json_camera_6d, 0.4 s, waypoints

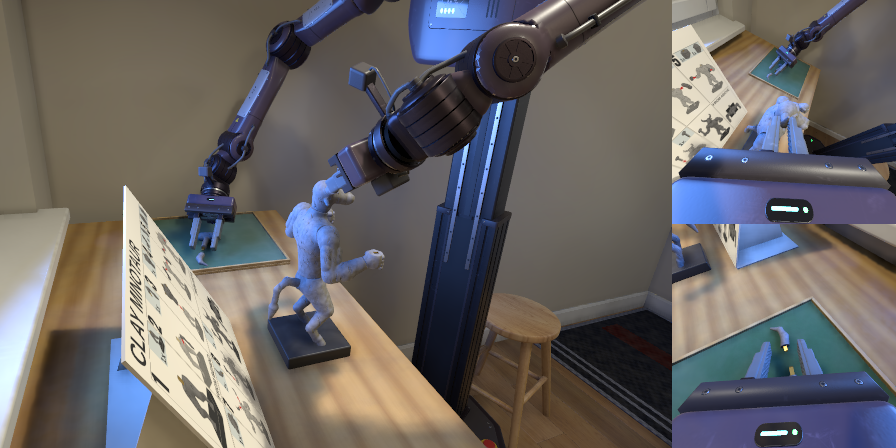R -306 46 1036, -6 87 -48, -100 -8 -2, 37. L 6 -60 636, -48 24 84, 75 -39 54, 11. Base. Camera 474, 8 -93 -36
{"right": {"position": [-0.306, 0.046, 1.036], "rotation": [0.055, -0.479, -0.876, -0.997, -0.077, -0.021], "gripper": 0.037}, "left": {"position": [0.006, -0.060, 0.636], "rotation": [-0.459, -0.889, -0.008, 0.745, -0.389, 0.542], "gripper": 0.011}, "base": [0.000, 0.000, 0.000]}

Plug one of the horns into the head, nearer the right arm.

{"right": {"position": [-0.307, 0.064, 1.026], "rotation": [0.055, -0.478, -0.877, -0.997, -0.078, -0.020], "gripper": 0.037}, "left": {"position": [0.006, -0.059, 0.638], "rotation": [-0.460, -0.888, -0.008, 0.745, -0.391, 0.541], "gripper": 0.024}, "base": [0.000, 0.000, 0.000]}
